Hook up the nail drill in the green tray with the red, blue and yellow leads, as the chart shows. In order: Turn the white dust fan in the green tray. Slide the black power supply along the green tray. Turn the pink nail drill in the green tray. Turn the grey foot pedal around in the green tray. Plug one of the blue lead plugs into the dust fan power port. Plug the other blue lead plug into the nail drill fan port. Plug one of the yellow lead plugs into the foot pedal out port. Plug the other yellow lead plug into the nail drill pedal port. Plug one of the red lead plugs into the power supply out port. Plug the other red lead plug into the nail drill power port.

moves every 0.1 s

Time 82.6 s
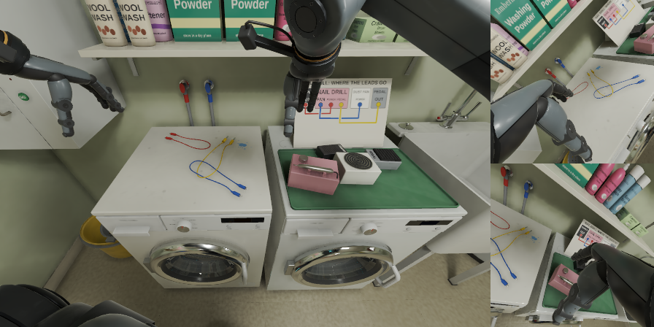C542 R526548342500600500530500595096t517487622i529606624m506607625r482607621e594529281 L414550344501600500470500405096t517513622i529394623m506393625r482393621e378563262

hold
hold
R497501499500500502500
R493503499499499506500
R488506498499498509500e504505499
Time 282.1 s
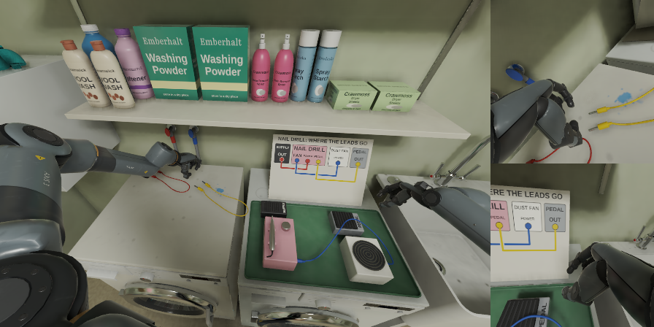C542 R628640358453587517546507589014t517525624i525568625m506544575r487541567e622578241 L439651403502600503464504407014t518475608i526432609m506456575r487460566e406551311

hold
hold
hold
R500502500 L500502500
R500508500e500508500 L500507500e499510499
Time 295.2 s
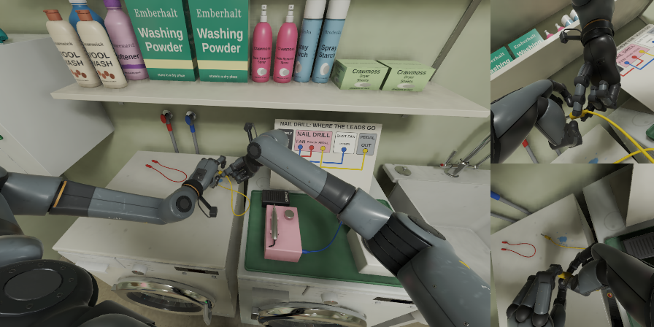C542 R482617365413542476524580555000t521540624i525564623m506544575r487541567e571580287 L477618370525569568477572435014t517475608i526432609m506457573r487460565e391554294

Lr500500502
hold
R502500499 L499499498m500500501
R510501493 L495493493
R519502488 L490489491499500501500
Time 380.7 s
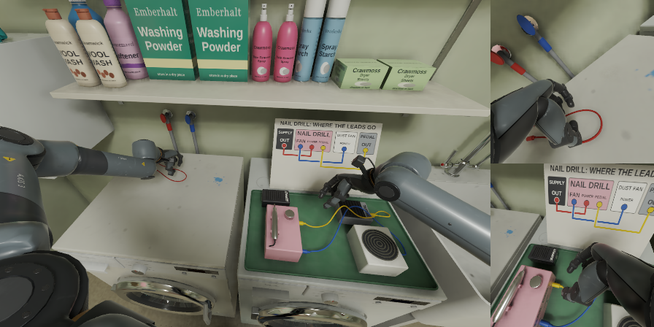C542 R563617339446581480518535592016t517524624i526569625m506544575r487541567e623573243 L419648405502600504489504401014t517475607i526432609m506456575r487460567e401549307

L486524509
L492515504
hold
hold
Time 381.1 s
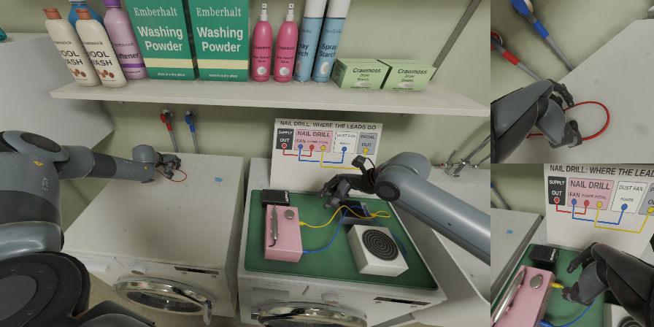C542 R563617339446581480518535592016t517524624i526569625m506544575r487541567e623573243 L416655407502600503489504401014t517475607i526432609m506456575r487460567e405554310

hold
L500500500
hold
hold
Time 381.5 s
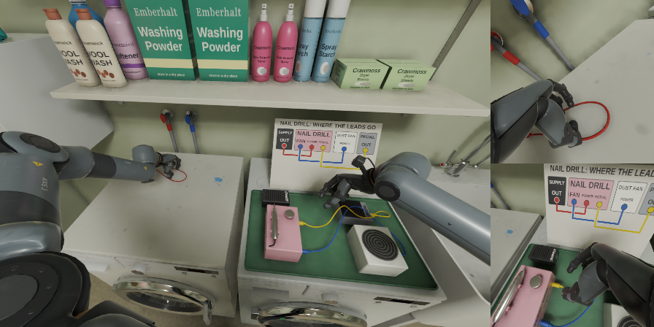C542 R563617339445581480518535592016t517524624i526569625m506544575r487541567e623573243 L415655407502600504489504401014t517475607i526432609m506456575r487460567e404554310

R499499500
hold
hold
hold
L501505499
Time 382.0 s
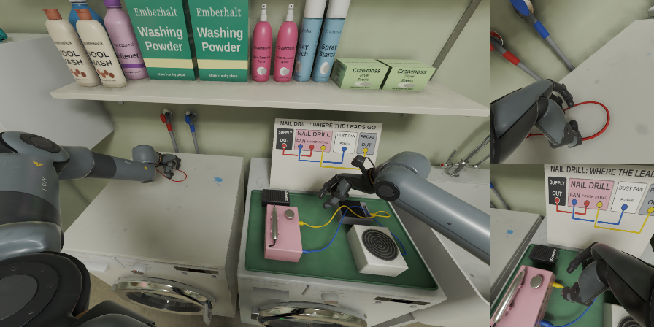C542 R563617339445581480518535592016t517524624i526569625m506544575r487541567e623573243 L416655407502600504489504401014t517475607i526432609m506456575r487460567e404554310

L502510498
L507511495
L512507492
L517503489t500502500i500501499
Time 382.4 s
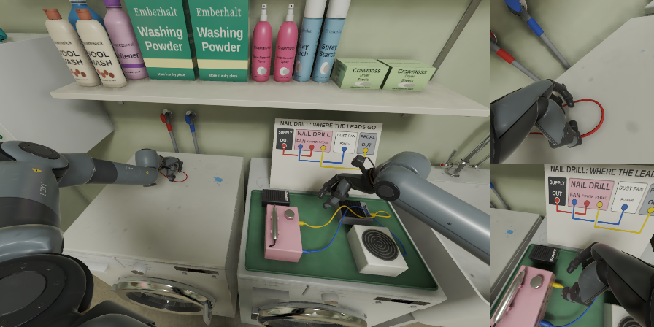C542 R563617339445581480518535592016t517524624i526569625m506544575r487541567e623573243 L418658405502600504489504401014t516474607i526432609m506456575r487460567e403558308

L522503486500502500500t501499500i500504499m500500499r500500499
L526503483500506500500t501497499i499506498m500500497r500500497
L528502481500509500500t502495499i500507498
L529502479500511500500i500504499m500500497r500500497
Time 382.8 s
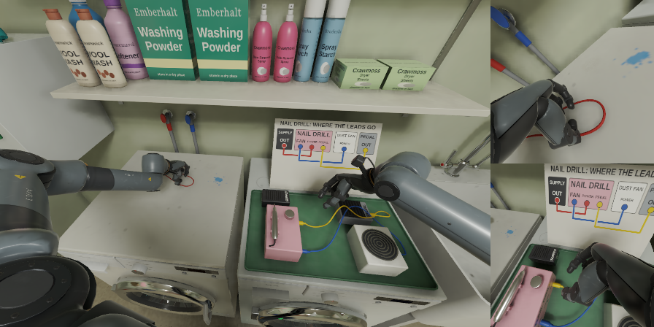C542 R563617339445581480518535592016t517524624i526569625m506544575r487541567e623573243 L428658399502600504482504402008t517472606i525438607m506456572r487460564e399559304

L529502478500512500500t501499500m500500497r500500497
L529502478500512499500t500500501i500500501m500500497r500500497
L530502478500512499500m500500497
R500500500 L529502478500512500500r500499499
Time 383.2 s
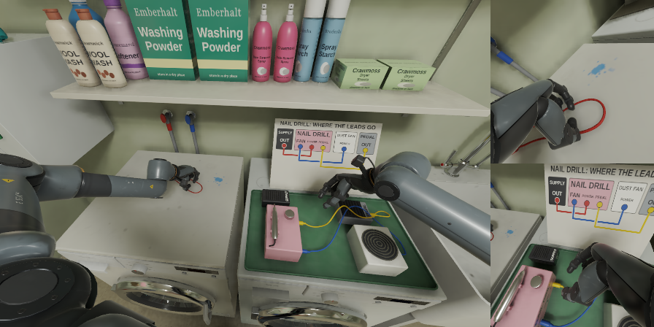C542 R563617339445581480518535592016t517524624i526569625m506544575r487541567e623573243 L440658390502600504466505406006t517470606i525439607m506456569r487460561e396559301

L528501479499512500500i500500501m500501500r500499501
L523497482499510500500m500501502
L515492488500507500500m500500503r500500502e500489501
L500486498t500500501r500501502
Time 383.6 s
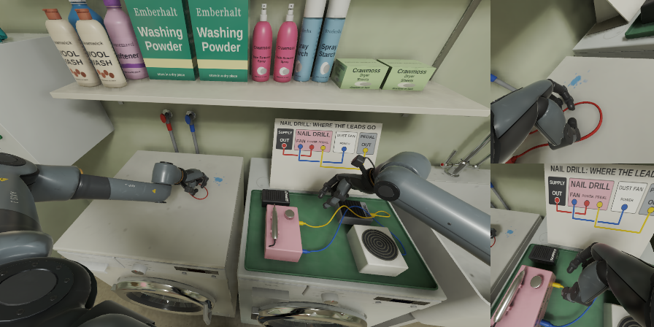C542 R563617339445581480518535592016t517524624i526569625m506544575r487541567e623573243 L450657383502600503453504412006t517470607i525439608m506457570r487459562e396556301

L486482507t500505501i501493500m500500505r500501505
L472487514499498499500t500505501m500500504
L462495521499495499500
L457499524500494500500i500498501
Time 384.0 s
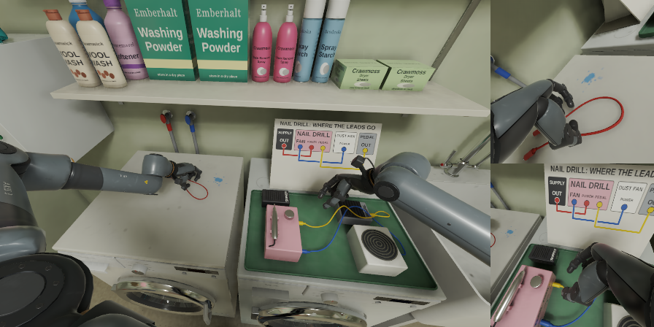C542 R563617339445581480518535592016t517524624i526569625m506544575r487541567e623573243 L439652388503600503455504411013t517474608i526433608m506456575r487460567e396550302

L457500524500495500500
L457500524500495500500
L457499524500495500500
L456499524500494501500
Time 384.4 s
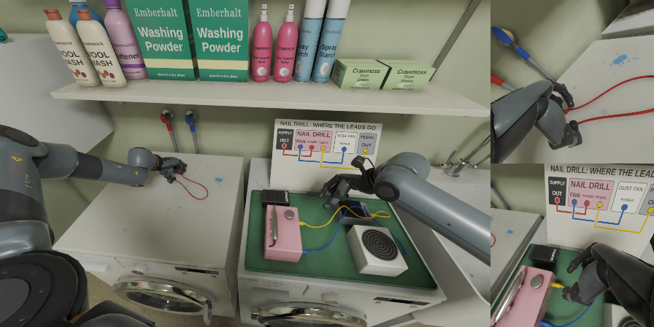C542 R563617339445581480518535592016t517524624i526569625m506544575r487541567e623573243 L421652398503600503462504408014t517475608i526432609m506456575r487460567e402548307

L458498524500494501500e512511511
L464499520501496500500e507518508
L471500515501497500500e505519505
L484500509e503513502
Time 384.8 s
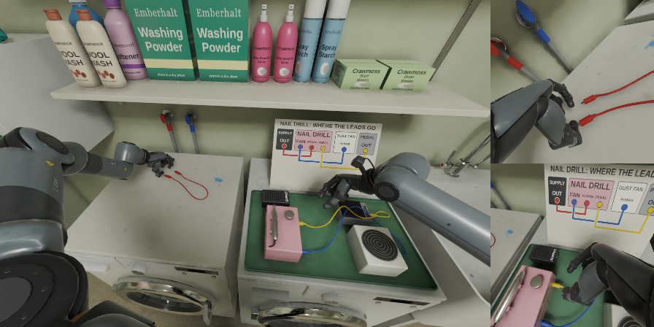C542 R563617339446581480518535592016t517524624i526569625m506544575r487541567e623573243 L405651407503600504468504405014t517475608i526432609m506456575r487460567e406554311

hold
L500499500500499500500
hold
hold
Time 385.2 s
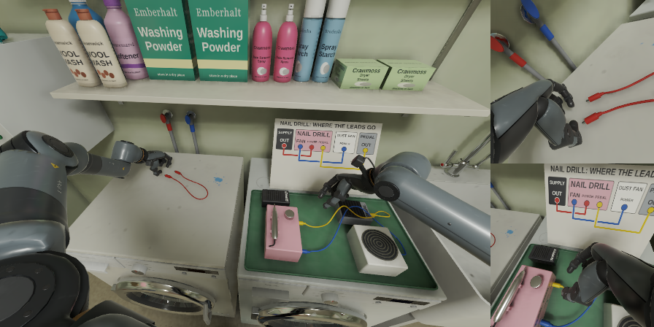C542 R563617339445581480518535592016t517524624i526569625m506544575r487541567e623573243 L404651408503600503469504405014t517475608i526432609m506456575r487460567e406555311

L504506494500494500500
L508512489500488501500
L508513489500489501500
L505512493500493501500
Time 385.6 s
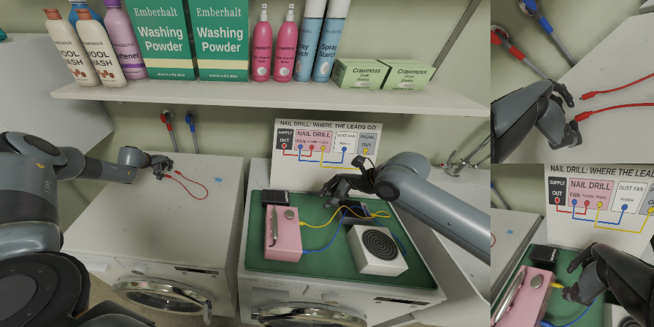C542 R563617339445581480518535592016t517524624i526569625m506544575r487541567e623573243 L406655404502600504481504402014t517475608i526432609m506456575r487460567e403554309

L502511497
L501510499
L501506500
hold
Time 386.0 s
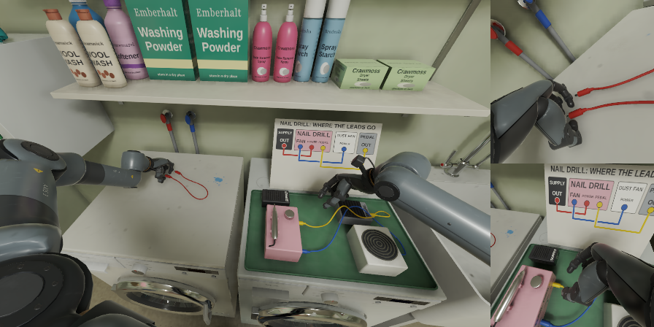C542 R562617339445581480518535592016t517524624i526569625m506544575r487541567e623573243 L406658404501600504484504401013t517474607i526432609m506456575r487460567e402557308

L500504500
hold
Lt500498501i500503500
L500502500t500496501i499505500
L500500501
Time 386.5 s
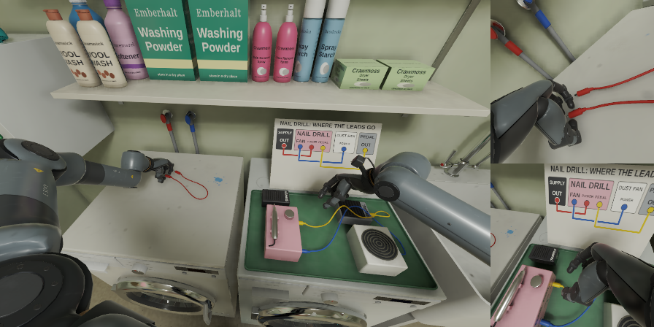C542 R562617339445581480518535592016t517524624i526569625m506544575r487541567e623573243 L406658404501600504484504401010t517472607i526436609m506456575r487460567e402556308

Li499505500
Lt500498500i499505500
Li499505500
Lt500498500i499505500
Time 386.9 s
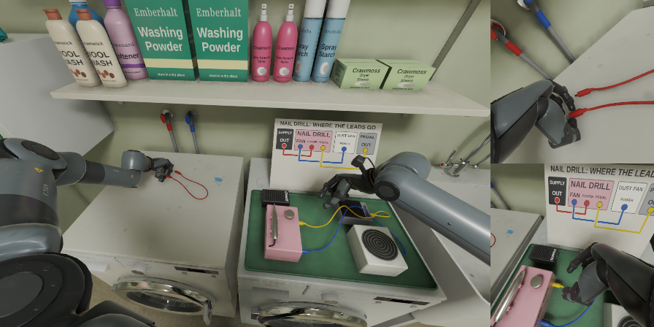C542 R562617339445581480518535592016t517524624i526569625m506544575r487541567e623573243 L406658404501600504484504401004t517469607i525442609m506456575r487460567e403556308

Lt500497500i499505499
Lt500497500i499506499
Lt501500500i500501499
L500501500t501498499i500503498m500500499r500500498
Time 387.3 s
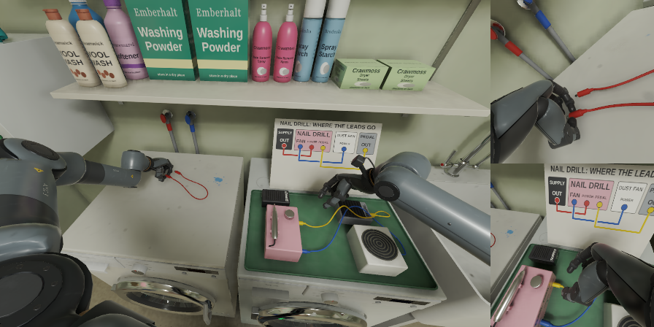C542 R563617339445581480518535592016t517524624i526569625m506544575r487541567e623573243 L406658404501600504484504401002t517469607i525444609m506456575r487460567e402556308

Lt501495497i500505496m500500497r500500497
Lt501494498
Lt501493498i500507497m500500497r500500497
Lm500500497r500500497
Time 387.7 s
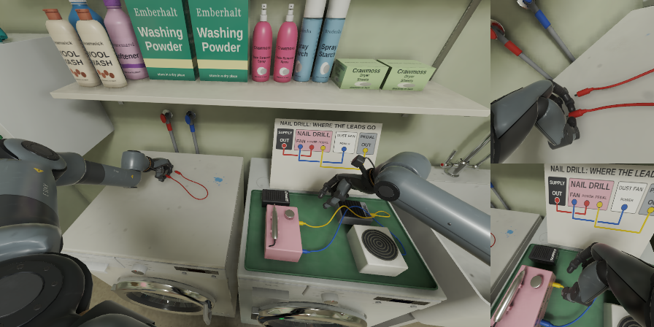C542 R563617339445581480518535592016t517524624i526569625m506544575r487541567e623573243 L407658404501600504484504401000t517468607i525445608m506456571r487460563e402556308

Rt500499500i500501500 L500498500m500500497r500500497
L500490500m500500497r500500497
L500481500
L503473498501500499500m500500497r500499497
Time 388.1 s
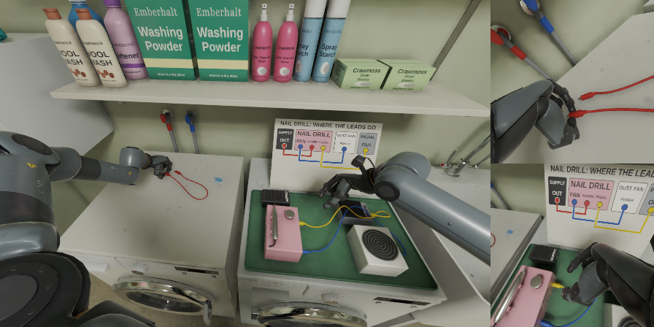C542 R563617339445581480518535592017t517523624i526570625m506544575r487541567e623573243 L407653404501600504483504401000t517468607i525446609m506456568r487460560e402553307

R499499499 L508471495502500499500
R490495498497502502500 L516475490505501498500
R480490498495504503500 L524479487507502498500t502493497m500500497r500499499
R473487497493505504500 L525480486508502498500
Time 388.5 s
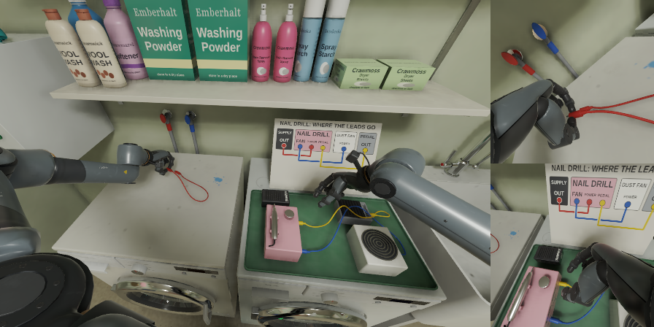C542 R557614338442578478520540589018t517523624i526570625m506544575r487541567e622573245 L415642400503599512482512402000t517468607i525446609m506456565r487458557e394548299

R469485497492506505500 L527480487509502498500
R467484497491506506500 L529480486509502498500
R463484500490507506500 L533479484510503497500
R459486505489507506500e485500528 L536478482511503496500
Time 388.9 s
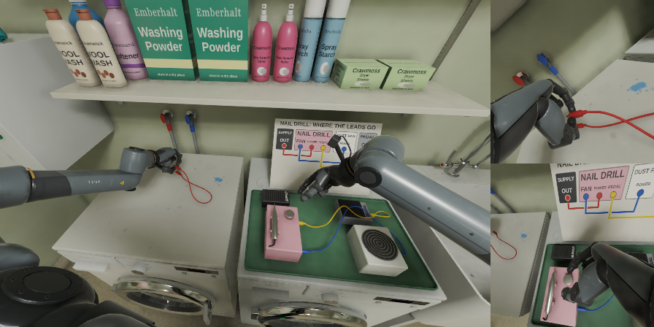C542 R541607338433570473525554580018t517523624i526570625m506544575r487541567e619574253 L427633394507596526480527406000t517468607i525446609m506456563r487458557e387552288

R458491511490507506500e480501532 L537480481511503496500
R459496517491506506500e477502533 L537482482511503496500
R462502522492505505500 L538485481511503496500
R465504526494505504500 L539486481511503496500
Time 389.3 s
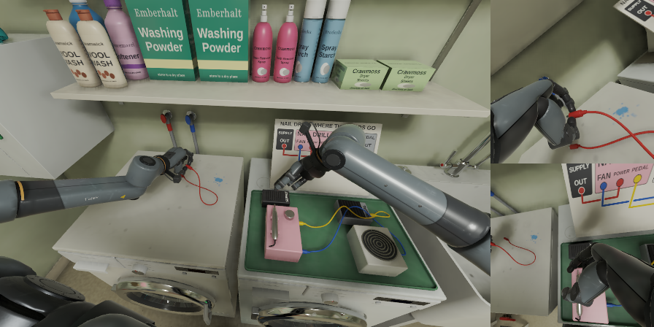C542 R524606345426560470526567570018t517523624i526570625m506544575r487541567e609575267 L444625386512590541478543412000t517468607i525446609m506456563r487458557e384555281

R467506528495505504500 L539489481511503496500
R467507528495504503500 L538491480511503497500
R467507528495504503500 L537492480512503497500
R467507528495505503500 L537493481512503496500e502525498
